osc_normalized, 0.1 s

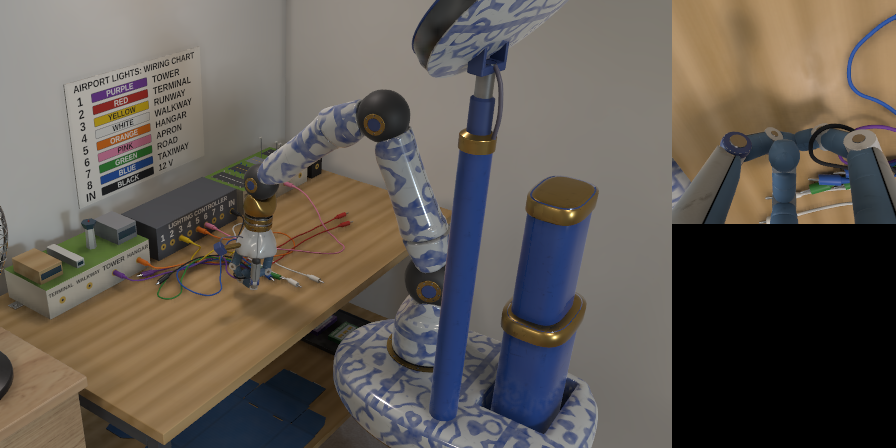R 441 94 26, 2 10 -99, 66 -75 -7, 13, tips 0 7 135, 7 14 135, 18 -10 95. Base. Camera -513 1217 960, 49 -74 -46, -82 -57 4

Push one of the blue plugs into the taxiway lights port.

[0.019, 0.020, -0.011, 0.000, 0.000, 0.000, 0.85, 0.000, 0.000, 0.000, 0.000, 0.000, 0.000, 0.000, 0.000, 0.000, 0.000, 0.000, 0.000]
